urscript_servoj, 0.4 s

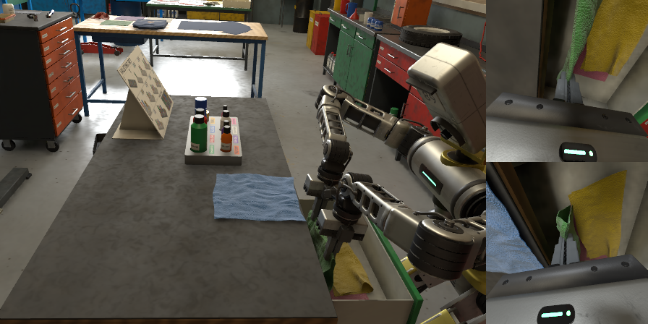R joints 109 35 -104 122 -88 73 -4, 373 -76 798, 17 9 -98, -99 -2 -17, 2. L joints 107 34 -103 122 91 -79 -3, 375 91 796, 16 0 -99, -99 0 -16, 2. Torso joints 222. Base. Camera 685 892 1474, -8 -89 -46, -100 6 6
servoj([1.9020, 0.6043, -1.8235, 2.1377, -1.5354, 1.2735, -0.0741]) # right
rq_move(250) # right
servoj([1.8744, 0.5939, -1.7998, 2.1207, 1.5970, -1.3826, -0.0570]) # left
rq_move(249) # left
set_torso([0.222])
set_base([0.000, 0.000, 0.0000])

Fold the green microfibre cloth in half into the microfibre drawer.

servoj([1.8638, 0.6015, -1.8466, 2.1889, -1.5667, 1.2537, -0.0180]) # right
rq_move(247) # right
servoj([1.8355, 0.5954, -1.8223, 2.1798, 1.5662, -1.3628, 0.0036]) # left
rq_move(246) # left
set_base([0.000, 0.000, -0.0002])
